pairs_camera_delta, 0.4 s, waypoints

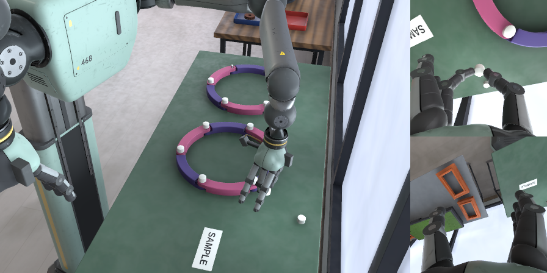R -269 119 641, -1 78 63, 52 -53 67, 126, tips 0 -75 145, 23 74 147, 0 74 147, -23 74 147. L 166 135 1181, -5 82 58, 62 -42 66, 15, tips 0 18 144, 23 -85 142, 0 -15 146, -23 -84 143. Base. Camera 934, 1 -78 -62

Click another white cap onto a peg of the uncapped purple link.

R: position x=-1 y=+0 z=+0 rotation rx=-0.1 ry=+0.0 rz=+0.0 | L: position x=+17 y=-81 z=+90 rotation rx=+0.3 ry=+0.0 rz=+0.1 grip=-15 thumb thumb_x=+0 thumb_y=-10 thumb_z=-4 index index_x=+0 index_y=+2 index_z=+1 middle middle_x=+0 middle_y=+16 middle_z=-6 ring ring_x=+0 ring_y=+2 ring_z=+0 | base forward=+0 left=+0 turn_left=+0.0
